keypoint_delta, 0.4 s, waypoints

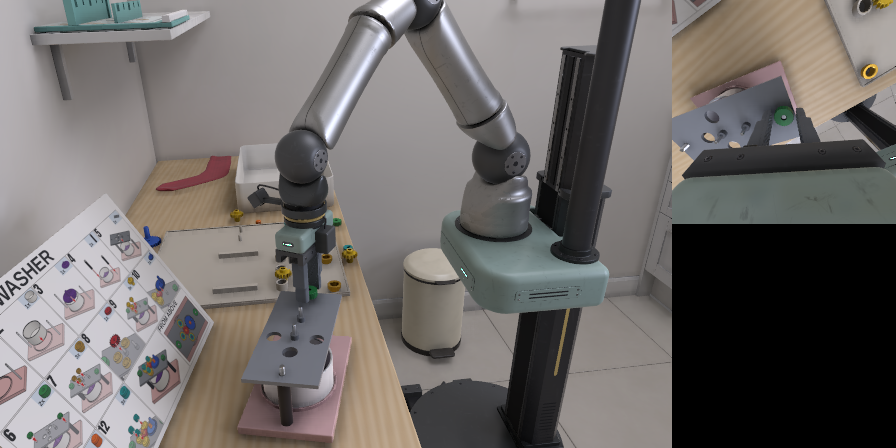R -57 451 721, 0 100 0, 41 0 91, 34. Base. Camera 1372, -1 42 91, 100 3 0

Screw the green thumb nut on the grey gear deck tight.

R500500501546500500455500499 B500500500
